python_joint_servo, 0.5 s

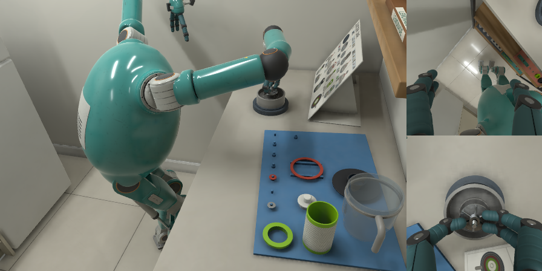R joints 115 53 -83 91 101 -85 27, 533 -110 78, -1 -1 -100, 82 57 -1, 24, tips 0 -21 130, 12 20 131, -12 20 131. L joints 154 95 -87 131 -45 101 -19, 287 236 278, 0 0 -100, 0 -100 0, 126, tips 0 75 145, 12 -74 147, -12 -74 147. Torso joints 416. Base. Camera -142 -1112 767, 27 75 -60, 91 -40 -9
right.servo_j([2.015, 0.931, -1.456, 1.587, 1.766, -1.489, 0.479])
right.gripper.move(0.024)
right.move_thumb(0.000, -0.021, 0.130)
right.move_index(0.012, 0.020, 0.131)
right.move_middle(-0.012, 0.020, 0.131)
left.servo_j([2.693, 1.663, -1.511, 2.281, -0.781, 1.770, -0.333])
left.gripper.move(0.126)
left.move_thumb(0.000, 0.075, 0.145)
left.move_index(0.012, -0.074, 0.147)
left.move_middle(-0.012, -0.074, 0.147)
torso.move(0.416)
base.move(0.000, 0.000, 0.000)

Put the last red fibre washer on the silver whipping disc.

right.servo_j([2.040, 0.936, -1.437, 1.577, 1.788, -1.524, 0.472])
